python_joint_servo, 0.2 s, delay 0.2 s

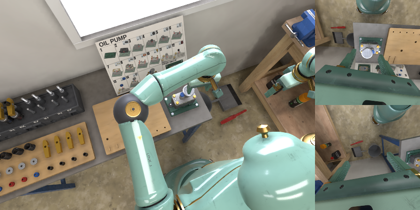R joints 59 93 -39 135 141 -120 84, 310 -381 236, 0 0 -100, 0 100 0, 110. L joints 115 1 -99 84 140 -101 101, 436 -65 244, 0 0 -100, 19 98 0, 65. Torso joints 326. Base. Camera 189 211 953, 33 -13 -94, -38 -93 0
right.servo_j([1.026, 1.626, -0.683, 2.349, 2.464, -2.098, 1.466])
right.gripper.move(0.110)
left.servo_j([2.006, 0.009, -1.721, 1.472, 2.436, -1.758, 1.769])
left.gripper.move(0.065)
torso.move(0.326)
base.move(0.000, 0.000, 0.000)

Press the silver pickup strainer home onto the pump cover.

finish()
